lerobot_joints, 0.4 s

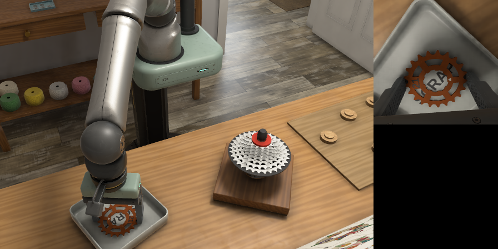R joints 28 54 -2 65 1 60 -3, 620 -321 16, 0 0 -100, -45 -89 0, 86. Torso joints 453. Base. Camera 1123 -380 711, -68 30 -66, 41 91 0
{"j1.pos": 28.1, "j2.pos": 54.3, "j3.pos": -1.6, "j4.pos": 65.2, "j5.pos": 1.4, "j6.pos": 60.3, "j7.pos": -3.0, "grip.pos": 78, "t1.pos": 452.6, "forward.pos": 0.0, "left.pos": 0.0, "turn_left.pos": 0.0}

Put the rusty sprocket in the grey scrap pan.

{"j1.pos": 28.1, "j2.pos": 54.0, "j3.pos": -1.6, "j4.pos": 65.2, "j5.pos": 1.4, "j6.pos": 60.7, "j7.pos": -3.0, "grip.pos": 91, "t1.pos": 452.7, "forward.pos": 0.0, "left.pos": 0.2, "turn_left.pos": 0.0}
